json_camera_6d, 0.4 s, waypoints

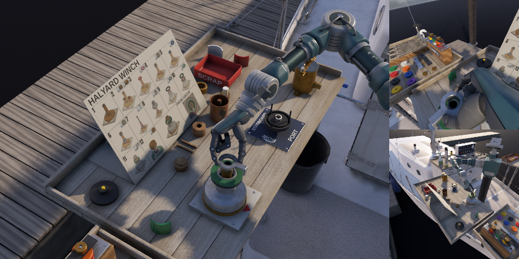R 88 82 1216, 5 100 0, -100 5 -8, 29, tips 14 16 124, 14 76 125, 7 45 62, -10 43 56, -22 42 51. Base. Camera 1094, 1 -71 -71
{"arm": {"position": [0.088, 0.082, 1.216], "rotation": [0.083, -0.003, -0.997, -0.995, 0.053, -0.083], "gripper": 0.029, "thumb": [0.014, 0.016, 0.124], "index": [0.014, 0.076, 0.125], "middle": [0.007, 0.045, 0.062], "ring": [-0.010, 0.043, 0.056], "little": [-0.022, 0.042, 0.051]}, "base": [0.000, 0.000, 0.000]}

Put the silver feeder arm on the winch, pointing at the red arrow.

{"arm": {"position": [0.087, 0.091, 1.226], "rotation": [0.065, -0.065, -0.996, -0.997, 0.041, -0.068], "gripper": 0.014, "thumb": [0.016, 0.039, 0.119], "index": [0.017, 0.052, 0.119], "middle": [0.007, 0.045, 0.062], "ring": [-0.011, 0.042, 0.057], "little": [-0.022, 0.042, 0.051]}, "base": [0.000, 0.000, 0.000]}
